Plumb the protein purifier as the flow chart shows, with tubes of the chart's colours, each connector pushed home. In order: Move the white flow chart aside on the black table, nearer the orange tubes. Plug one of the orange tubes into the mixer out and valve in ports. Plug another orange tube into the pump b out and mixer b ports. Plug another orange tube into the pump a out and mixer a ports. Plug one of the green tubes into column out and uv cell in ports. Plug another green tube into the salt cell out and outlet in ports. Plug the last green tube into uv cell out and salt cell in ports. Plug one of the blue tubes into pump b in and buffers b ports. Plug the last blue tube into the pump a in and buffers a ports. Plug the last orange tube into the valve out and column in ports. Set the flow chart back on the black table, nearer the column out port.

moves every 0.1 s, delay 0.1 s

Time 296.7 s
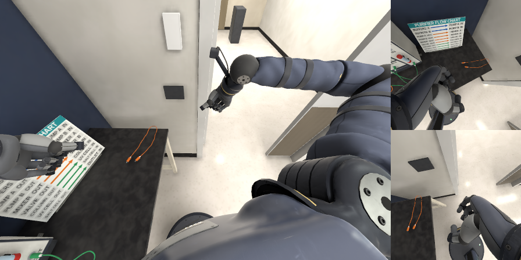C552 R509593349435574484541552575021t517522607i517572607m506543574r490540566l478539559e608545317 L432570289553574542584448486021t517478606i517428607m506456574r490460566l479462559e370527210 E474552

B486500500
B473500501
B461500500
B452500500
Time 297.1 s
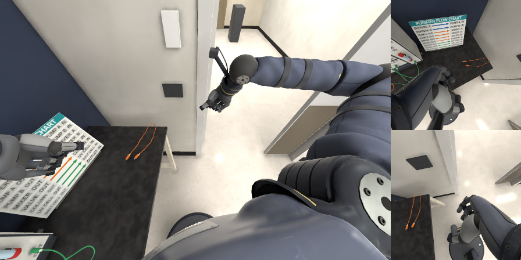C552 R509593348435574483541553575021t517522607i517572607m506543574r490540566l478539559e609545316 L432570288553574541584447486021t517478606i517428607m506456574r490460566l479462559e371527209 E474551

B444500500
B438500500
B435500499
B435500499
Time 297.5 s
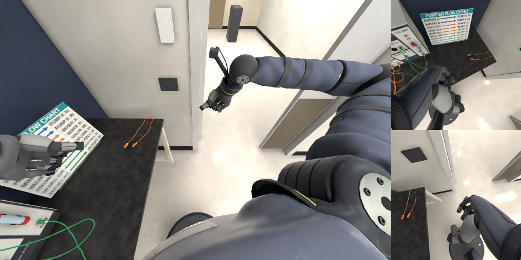C552 R509593349435574484541552575021t517522607i517572607m506543574r490540566l478539559e608545317 L432570289553574542584448486021t517478606i517428607m506456574r490460566l479462559e370527210 E474552

B438500499
B443500500
R500500501 B450500500
B459500500
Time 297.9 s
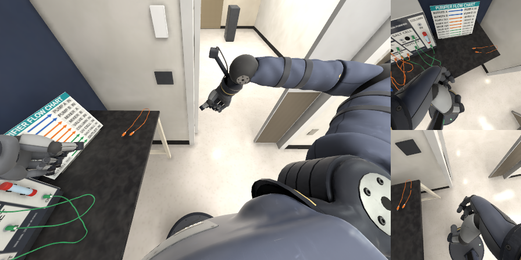C552 R509592349435574484541552575021t517522607i517572607m506543574r490540566l478539559e608545319 L432570289553574542584448486021t517478606i517428607m506456574r490460566l479462559e369528211 E474552

L498502503499500500500 B470500500
B483500500
L498501504 B494500501
L498501505 B500500507
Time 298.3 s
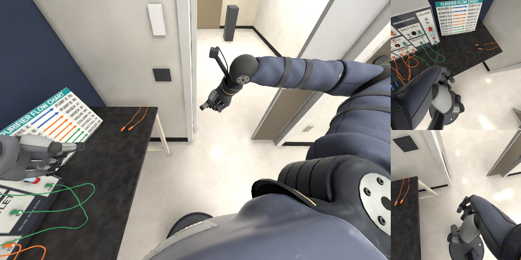C552 R509592349435574484541552575021t517522607i517572607m506543574r490540566l478539559e608545319 L432570289553574542584448486021t517478606i517428607m506456574r490460566l479462559e370527212 E474552

B501500516
B501500526
R499499497 B500500535
L499499496 B500500543
